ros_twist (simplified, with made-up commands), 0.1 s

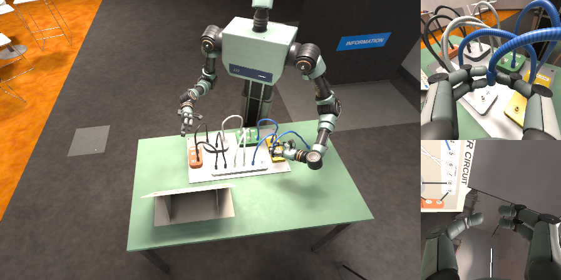R 533 -161 375, 90 44 -1, -17 36 92, 23, tips 0 -20 129, 12 19 131, -12 20 131. L 290 216 176, -27 -90 -35, -93 34 -17, 11, tips 0 15 130, 12 -13 130, -12 -12 131. Base. Camera 1088 278 1188, -54 -30 -78, -44 90 -4

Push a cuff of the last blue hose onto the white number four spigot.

right_twist: {linear: {x: 0.000, y: -0.003, z: 0.000}, angular: {x: 0.00, y: 0.00, z: 0.00}}
right_gripper: {position: 0.023}
right_thumb: {thumb_x: 0.000, thumb_y: 0.000, thumb_z: 0.000}
right_index: {index_x: 0.000, index_y: 0.000, index_z: 0.000}
right_middle: {middle_x: 0.000, middle_y: 0.000, middle_z: 0.000}
left_twist: {linear: {x: 0.069, y: -0.063, z: -0.159}, angular: {x: 0.21, y: 0.26, z: 0.15}}
left_gripper: {position: 0.000}
left_thumb: {thumb_x: 0.000, thumb_y: -0.010, thumb_z: -0.010}
left_index: {index_x: 0.000, index_y: 0.010, index_z: -0.010}
left_middle: {middle_x: 0.000, middle_y: 0.020, middle_z: -0.010}
cmd_vel: {linear: {x: 0.000, y: 0.000}, angular: {z: 0.00}}
